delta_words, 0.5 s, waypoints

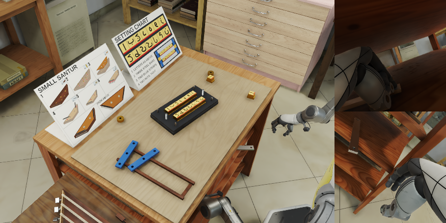R 630 1337 1205, -8 100 4, -86 -9 50, 41, tips 14 23 134, 26 79 135, 7 80 135, -11 43 71. L 90 1365 918, -24 68 69, 56 68 -47, 0, tips 22 -48 87, 20 -46 132, 7 -47 81, -11 -43 72. Base. Camera 1843, 0 70 72, 100 0 0

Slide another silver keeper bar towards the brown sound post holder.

R right 0t500500500i500500500m500499500r500500500 L right 12 down 6 near 2 tipnear 1 cw 1t500499500i501507497m500500500r500500500 B500500500
